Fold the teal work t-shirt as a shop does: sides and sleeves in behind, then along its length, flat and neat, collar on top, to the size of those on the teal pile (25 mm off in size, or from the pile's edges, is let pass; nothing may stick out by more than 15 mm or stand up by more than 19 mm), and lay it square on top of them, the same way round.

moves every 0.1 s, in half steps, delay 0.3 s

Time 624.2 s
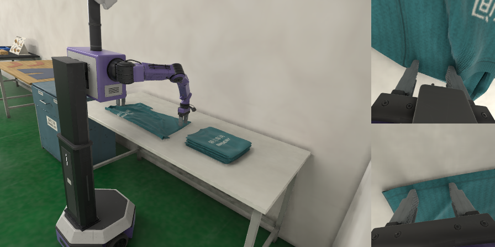C523 R513674654500600500450500413060e495568590 L380673721500600500459500409055e309583693

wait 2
R500502500 L500502500
R500506500 L500504500
R500508500
R500508500
R500510500 L500502500
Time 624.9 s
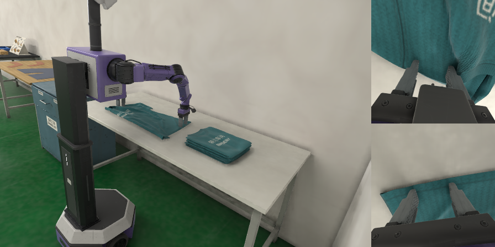C523 R513675654500600500450500413060e495569590 L380674721500600500459500409055e309583693

R500510500500498500490 L500502500500500500493
R500508498500498500490 L500504500
R500508498500500502504
L501504502
R500508498500500500490 L501504502500500500494
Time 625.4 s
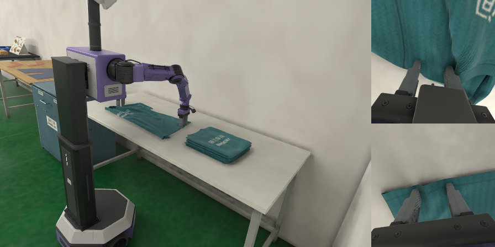C523 R513675654500600500451500413051e494569591 L380675721500600500459500409048e309584693

R500508498500500500490
R500508500500500500490
R500508500500500500503
R500508500500500500494 L502504500500500500493
R500508500500500500490
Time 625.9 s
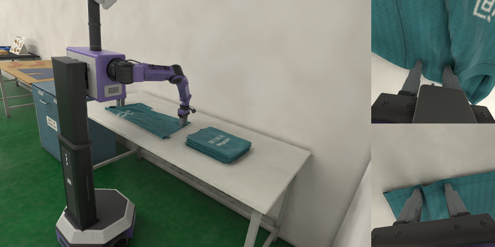C523 R513675654500600500451500413045e494569590 L380675721501600500459500409042e309584693

hold
R500506500500500502504
R500508500500500502495 L501504502502500500494
R500508500500498502490
hold
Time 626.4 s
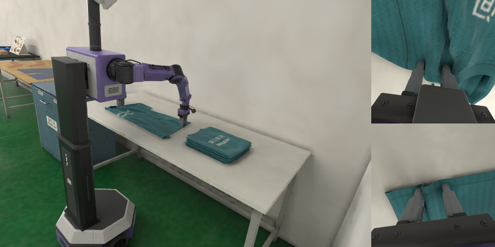C523 R513675654500600500450500413041e494569590 L380675721501600499459500409036e309584693

R500508500500500500503
R500508500500500500494 L501506502500500500493
R500508498500500500490
hold
R500508500500500500503
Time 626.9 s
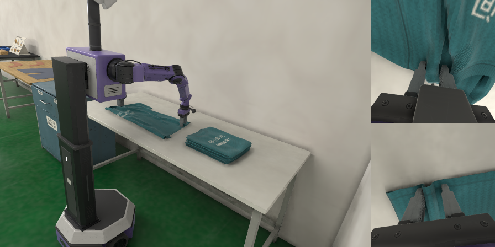C523 R513675654500600500451500413026e494569590 L380675721501600500459500409023e309584693

R500508500500500500494 L501504502500500500494
hold
hold
hold
R500508500500500502492 L500504500502500500493
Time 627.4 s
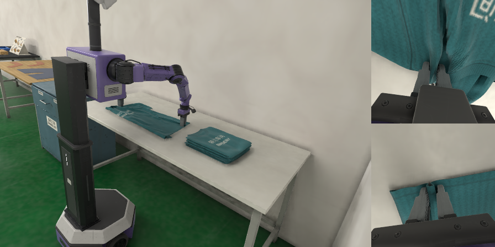C523 R513675654500600501451501413019e495569590 L380675721501600500459500409017e309584693

hold
R500508500500500500496 L500506500501500502497
L501506502500500502500
L501504502500500502495
L501506502500500500500
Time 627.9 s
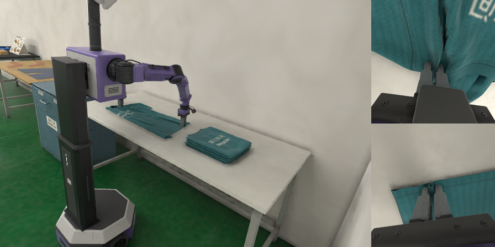C523 R513675654500600500451500413007e495569590 L380675721501600500459500409006e309584693

hold
hold
hold
L500504502
hold
hold
L500506500
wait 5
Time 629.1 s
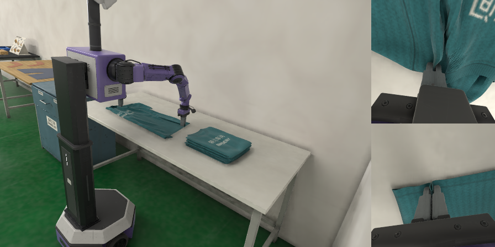C523 R513675654500600501451501413007e495569590 L380675721501600500459500409004e309584693

hold
L500504502
hold
hold
L501506502
hold
hold
hold
L500504500
hold
hold
L500506502
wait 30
R500498498 L500494500
R501488496 L500484502502502500500
R501478494502500499500 L500474502504502499500
R502468492504500499495 L500466502
R500460492505500497500 L500460498505502497500
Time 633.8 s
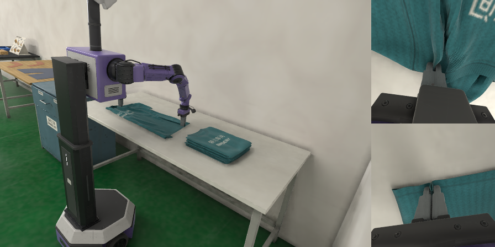C523 R513675654500600501451501413006e495568590 L380674721500600500458500409004e309583693

R500456492505500497500 L500456498505502497500
R502454492505500497500 L502454500505502497500
R502452492505500497500 L503452503505502497500
R502450492505500497500 L503450503507502498500
R502446492505500497500 L506446501507504498500
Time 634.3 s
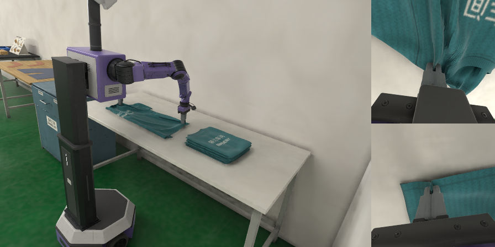C523 R513667653502600504451504413004e497560586 L380666721502600504457504410004e306579692

R502444490505502497500 L505444503507504498500
R502442490507502498500e509460465 L505442503507504498500
R501438490507502496500e507458463 L507440504507504498500
R501436490507502496500 L507438504509504496500
R501434490507502496500 L509434504509504496500
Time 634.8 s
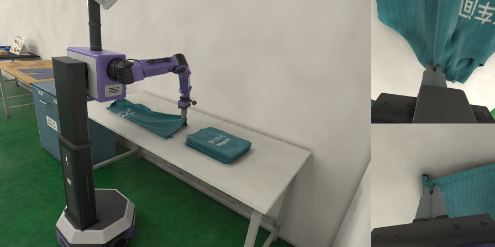C523 R513656651504600508450509414004e499551580 L381655722504600508455509411004e303575691

R501432488507502496500 L509432504509504496500
R503430488509502496500 L509430506509504496500
R503428488510502494500 L511428505509506496500
R503426488510502494500 L511426505510506494500
R503424486510502494500e496460451 L513424505510506494500
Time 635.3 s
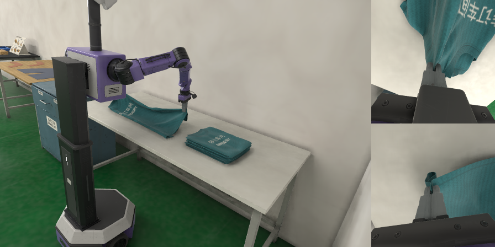C523 R513642649508599513450516415004e499541572 L383641723507599514453516413004e300572690

R503422486510504494500e496464450 L513424505510504494500
R501422486510504494500e495466447 L513422507510504494500
R501422486510504494500 L513422505512504495500
R503422486510502492500 L515420506512506493500
R503420488510502492500 L515420506512506493500e499494496
